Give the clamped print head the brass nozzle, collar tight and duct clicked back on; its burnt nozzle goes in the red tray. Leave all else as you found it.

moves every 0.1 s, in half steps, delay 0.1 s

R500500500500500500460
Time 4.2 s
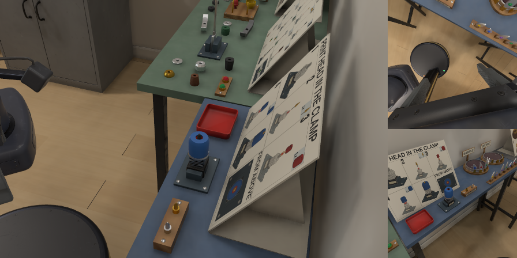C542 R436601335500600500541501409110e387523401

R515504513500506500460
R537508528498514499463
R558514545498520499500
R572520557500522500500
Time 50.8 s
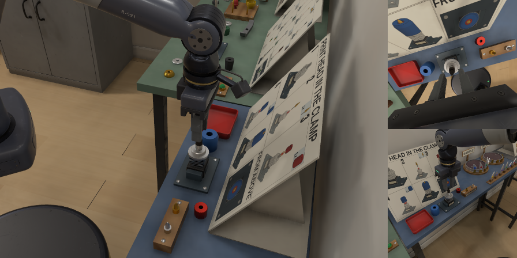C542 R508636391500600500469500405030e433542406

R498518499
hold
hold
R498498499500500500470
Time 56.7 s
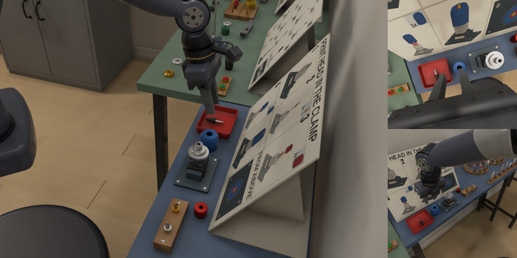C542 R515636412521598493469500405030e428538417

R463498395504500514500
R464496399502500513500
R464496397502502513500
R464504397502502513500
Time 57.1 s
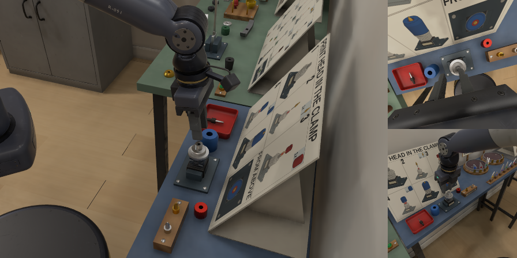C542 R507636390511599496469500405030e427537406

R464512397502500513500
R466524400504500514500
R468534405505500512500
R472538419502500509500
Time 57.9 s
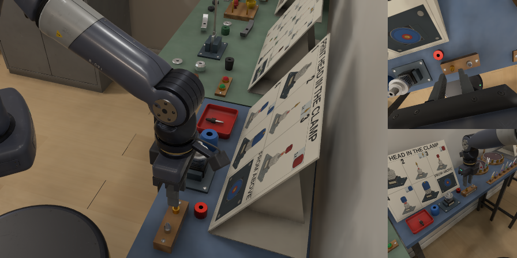C542 R497645359500600500469500405030e431544391

hold
R500498500
hold
R498512501
R498534501
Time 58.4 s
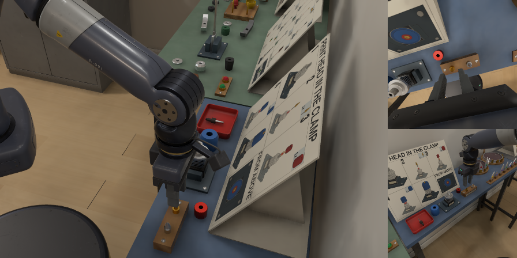C542 R497646359500600500469500405030e431544391

R498550501
R498552501
R498538501
hold
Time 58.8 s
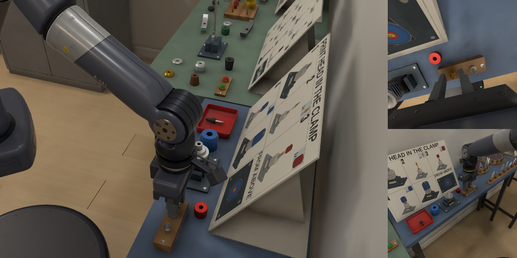C542 R496657359500600500469500405030e434548389

hold
hold
R498500499500500500470
hold
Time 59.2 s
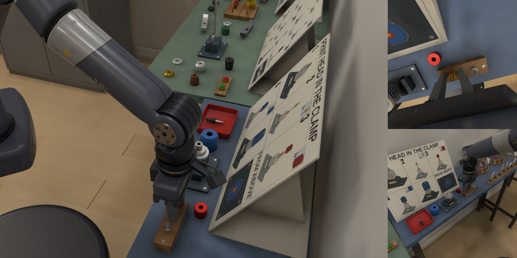C542 R496657359500600500469500405025e435548389

hold
R499498502
hold
hold
hold
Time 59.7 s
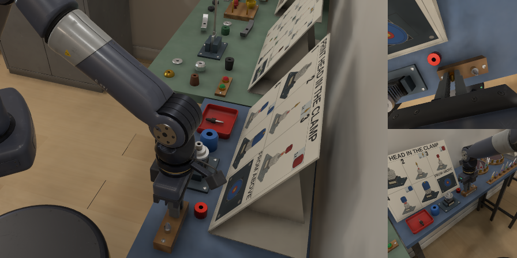C542 R496657359500600500469500405013e435548389

hold
R498476499
R498454499
R499436502
R500428506
R504420520
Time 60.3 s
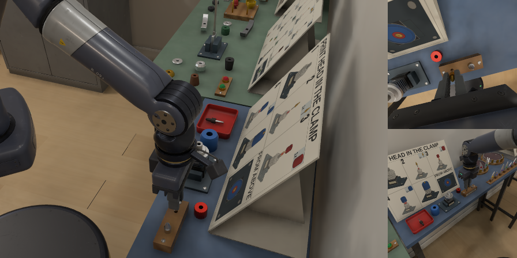C542 R496647360500600500469500405013e430543391

R511422539
R522444565
R529468584
R534488596
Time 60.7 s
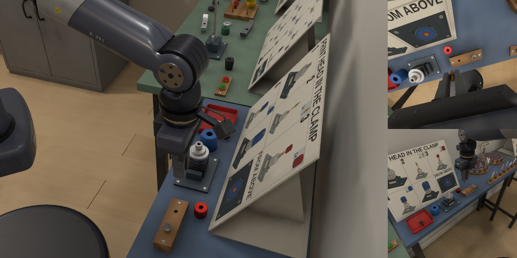C542 R500633370500600499469499405013e428540399

R533496598
R527502583
R518502560
R509500532
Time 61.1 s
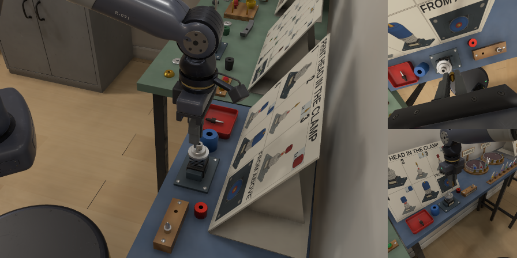C542 R507632389499600499469499405013e431540406

hold
hold
hold
R500504500
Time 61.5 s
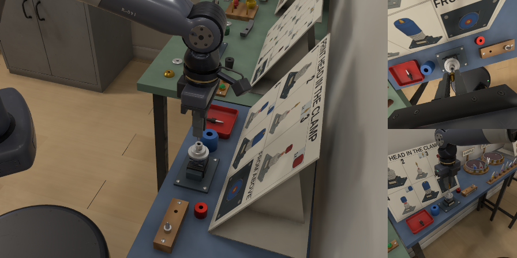C542 R508632391500600500469499405013e431540406

R500510500
R500512500
R498512499
R498514499
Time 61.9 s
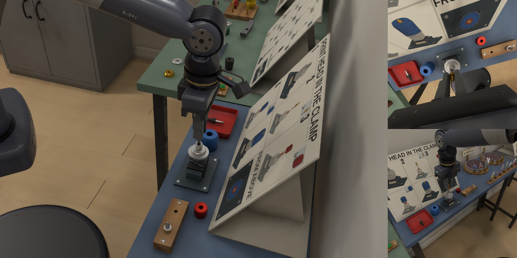C542 R508634391500600500469499405013e432541406

R498518499
R498522499
R498524499
R498514499
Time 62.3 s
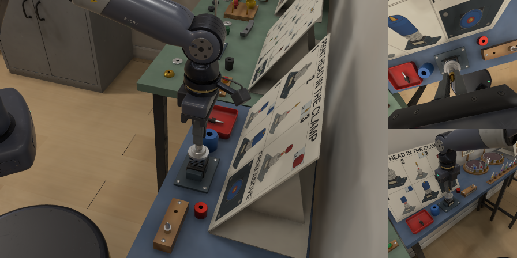C542 R508639391500600500469499405013e434543406

hold
hold
R498500501500500500517
hold
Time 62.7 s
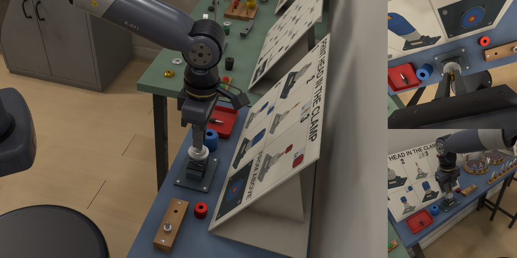C542 R508640391500600500469499405015e434543406

hold
hold
hold
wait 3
R498470499
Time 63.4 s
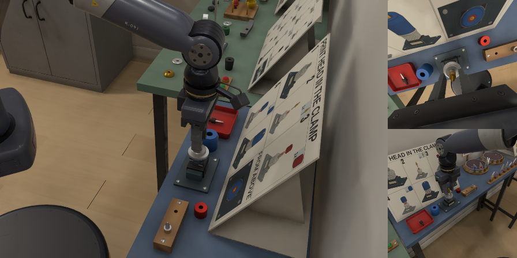C542 R508640392500600500469499405030e434543406

R499442498
R499438489
R500458479
R501488454
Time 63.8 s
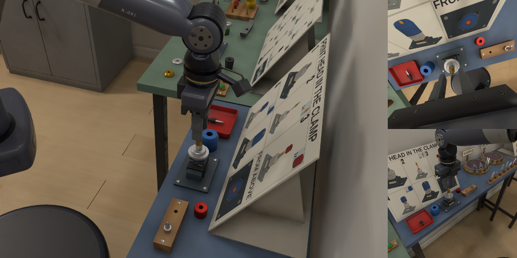C542 R508630390500600499469499405030e431540405

R501516429500500500512
R502532409
R504540405
R502554417
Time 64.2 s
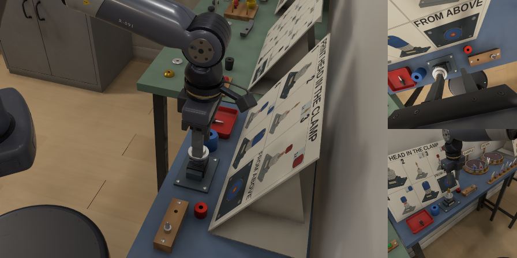C542 R509634374500600500469500405042e434545397

R500568437
R500574465
R500568487
R499540498
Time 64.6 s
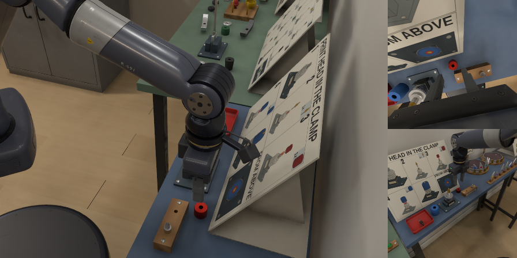C542 R509649362500600500469500405042e440552391

hold
hold
hold
hold
hold
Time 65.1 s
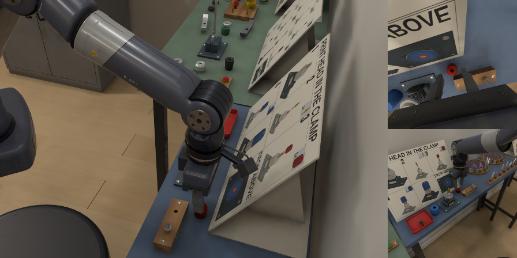C542 R509652362500600500469500405042e440553391

R498498501
R499498504
R499498502
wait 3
R498520501
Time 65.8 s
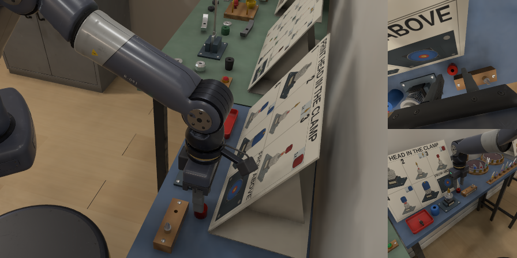C542 R509652362500600500469500405042e440553391

R498542499
R498550499
R498542499
R498524499
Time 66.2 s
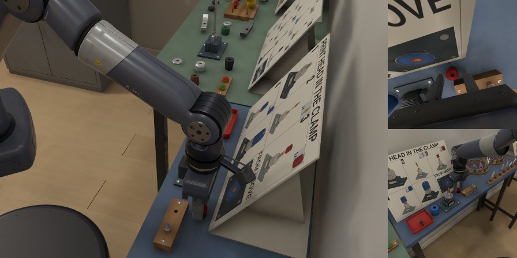C542 R509660362500600500469500405042e443557390

R498508501
hold
R499498502500500500460
R500498500500500500460
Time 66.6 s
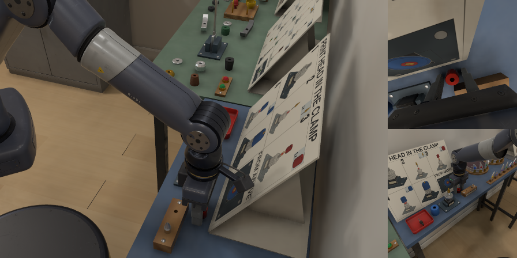C542 R509663362500600500469500405042e443557389

R500498500500500500460
hold
hold
hold
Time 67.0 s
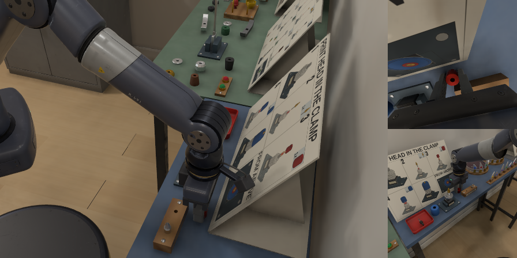C542 R509663362500600500469500405027e443558389

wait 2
R498482499500484500500
R498464501500466500500
R498446501500462500500
R498438501500462500500
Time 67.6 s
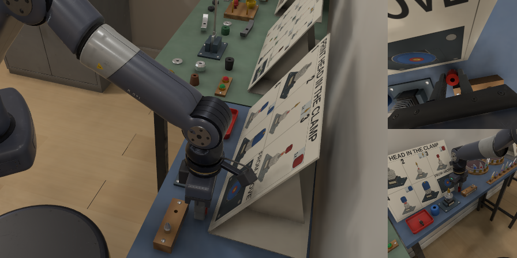C542 R509658362500600500485500401027e441554390

R499432504500462500500
R497430510500460500500
R497434522500460500500
R498440535500462500500
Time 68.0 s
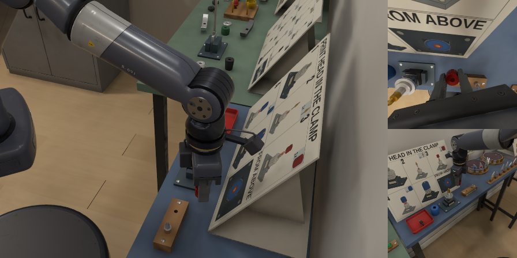C542 R509643364500600500515500401027e437548393

R496452549500462500500
R495464559499462502500
R495474565500460500500
R496482568500462500500
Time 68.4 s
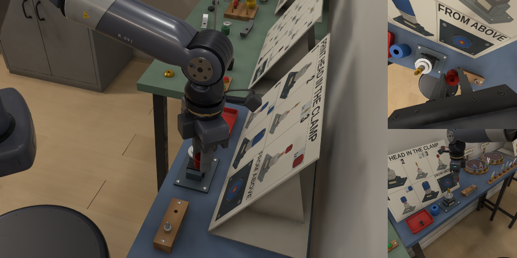C542 R509634375500600499543500410027e433543400

R495486565500462500500
R497488560500460500500
R496490547502460501500
R496492532502464501500
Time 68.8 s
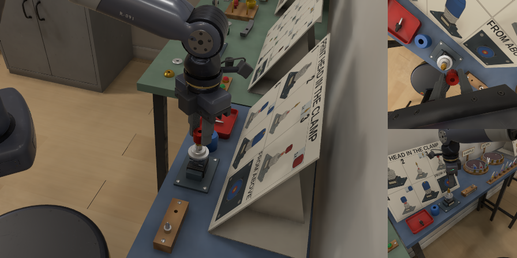C542 R508631388500600499568499426027e431540405

R497494516500480500500
R498498506500494500500
hold
hold
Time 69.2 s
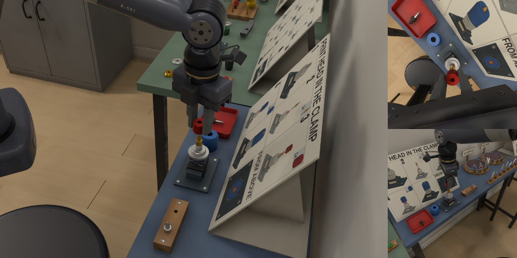C542 R508630392500600500577500436027e431540406

R498512499
R498524499
R500528500
R500526500
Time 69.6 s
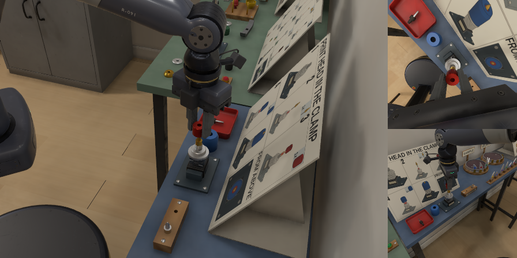C542 R508634392500600500577500436027e432541406

R498522499
R498520499
R498518499
R498516499
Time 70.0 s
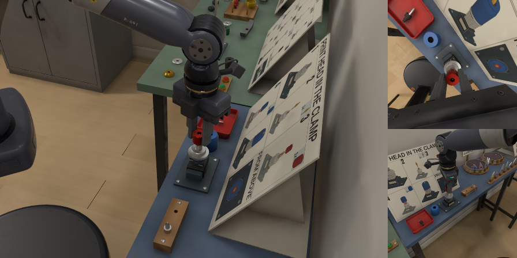C542 R508639392500600500577500436027e434543406

R498508499
hold
hold
R498502499500544500500
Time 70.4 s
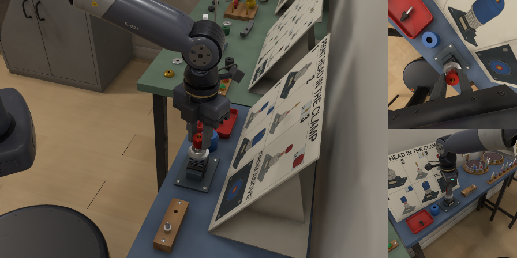C542 R508640392500600500577500436027e434543406

R498502499500588500500
R498502499500604500500
R498502499500608500500
R498502499500608500500
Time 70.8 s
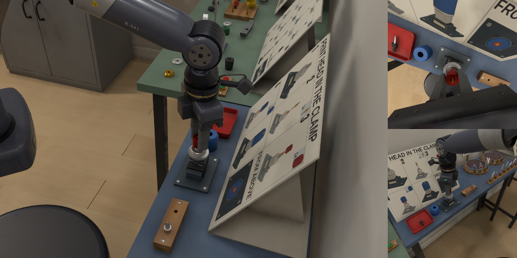C542 R508641392500600500516500401027e434543406

R498502501500606500500
R498502501501608498500
R498500501501608498500
R498500501500608500500
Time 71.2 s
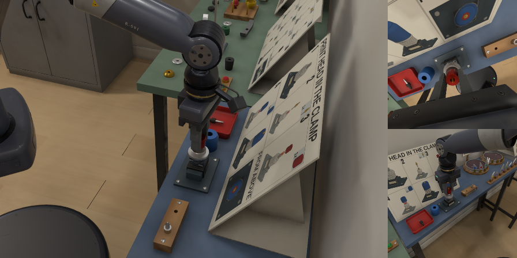C542 R508641391500600499440500420027e434543406

R498500501502606501500
R498500501502608499500
R498500501501608498500
R499500502501606498500
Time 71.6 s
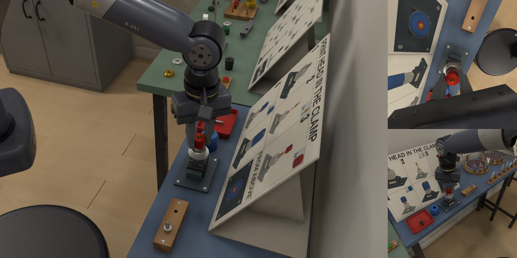C542 R508641391500600499401500487027e434543406

R499500502501606498500
R499500502501604498500
R499500502501606498500
R499500502501608498500
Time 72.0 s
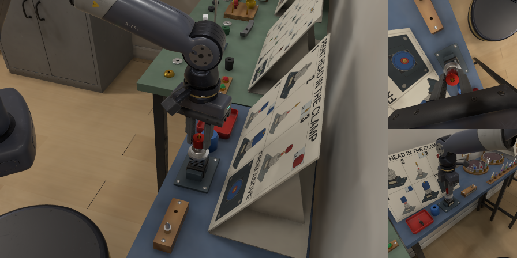C542 R508641391499600500421500562027e434543406

R499500502501606498500
R500500500501606498500
R500500500501598498500
R500500500499562498500
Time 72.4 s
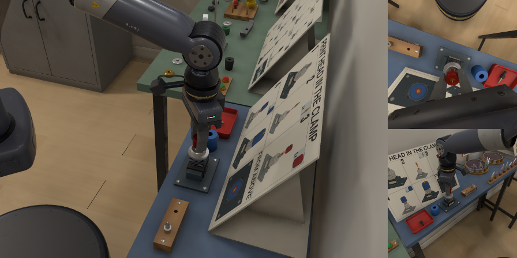C542 R508641391499600500487500599027e434543406

R500500500499522498500
hold
hold
R500500500500500500510
R500500500500500500508
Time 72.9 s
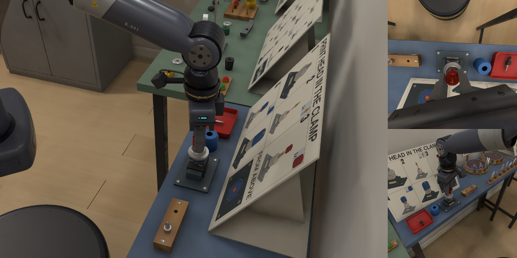C542 R508641392499600500497500600027e434543406

R500500500
hold
R498498499499476498500
R498498499498430499500
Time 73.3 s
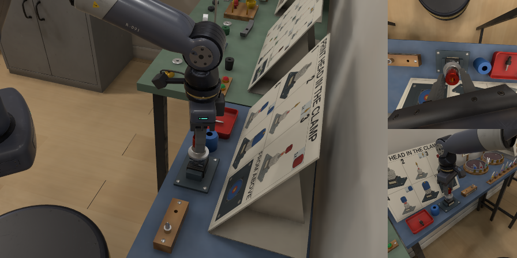C542 R508641392500600500494500600035e434543406

R498498499500400500500
R500500500500390500500
R498500499500390500500
R498498501500388500500
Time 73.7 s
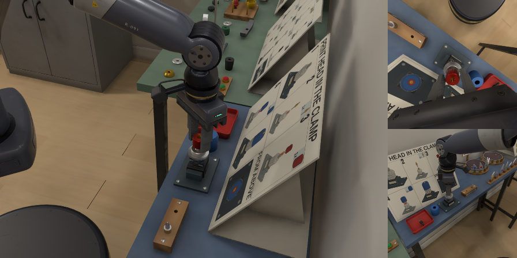C542 R508641391500600500429500571035e434543406

R498498499500390500500
R498498499500388500500
R498498499500390500500
R498498499500388500500
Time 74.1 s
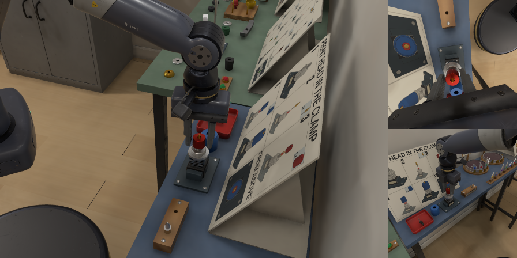C542 R508641391500600500400500495035e434543406

R498500499498388499500
R500500500498388499500
R499498502499390502500
R498498501499390502500
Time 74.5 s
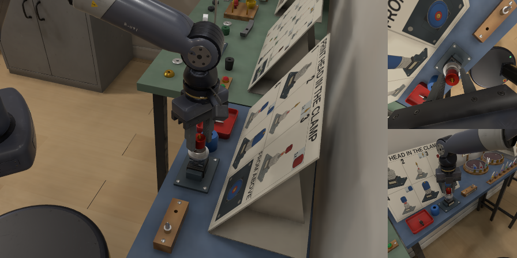C542 R508641391500600500437500422035e434543406

R498498499500388500500
R498498499500388500500
R498498499500388500500
R498500499498388499500
